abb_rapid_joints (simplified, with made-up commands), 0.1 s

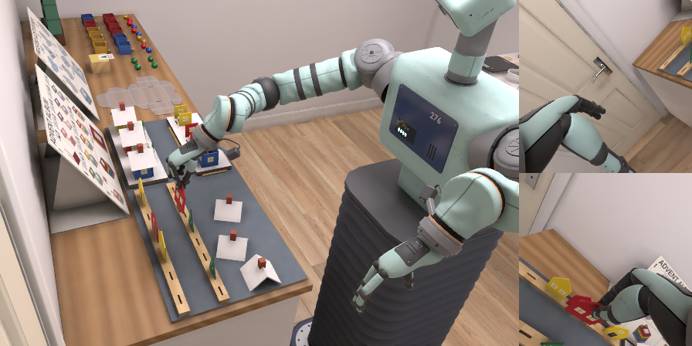R joints 56 40 -39 96 63 -103 87, 588 -174 175, 8 -1 -100, 99 -12 8, 0, tips 12 32 106, 14 43 105, 6 37 55. L joints 69 104 -56 133 98 -74 77, 405 317 285, 0 0 -100, -100 0 0, 81, tips 13 10 103, 18 -89 104, 3 -90 105. Torso joints 318. Base. Camera 813 634 849, -37 -70 -60, -91 41 8
T_ROB_R: MoveAbsJ [55.8,40.0,-38.8,95.7,62.7,-102.8,87.1], v10, fine, tool0;
T_ROB_R: g_MoveTo 0.0;
T_ROB_R: Set_thumb [12.2,32.1,105.5];
T_ROB_R: Set_index [14.2,42.5,105.2];
T_ROB_R: Set_middle [5.6,36.7,54.9];
T_ROB_L: MoveAbsJ [69.2,104.1,-55.5,133.5,98.3,-73.8,77.2], v10, fine, tool0;
T_ROB_L: g_MoveTo 80.6;
T_ROB_L: Set_thumb [12.7,10.3,103.3];
T_ROB_L: Set_index [17.8,-89.0,104.3];
T_ROB_L: Set_middle [3.4,-89.5,105.3];
Set_torso [317.7];
Set_base [0.0,0.0,0.0];

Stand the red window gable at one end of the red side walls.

T_ROB_R: MoveAbsJ [50.9,47.9,-35.3,101.0,65.9,-100.5,83.9], v400, fine, tool0;
T_ROB_R: Set_thumb [13.5,44.0,101.6];
T_ROB_R: Set_index [14.9,36.8,102.6];
T_ROB_R: Set_middle [5.5,36.7,54.8];
T_ROB_L: MoveAbsJ [69.2,104.1,-55.5,133.5,98.3,-73.9,77.3], v10, fine, tool0;
Set_base [0.1,0.0,0.0];
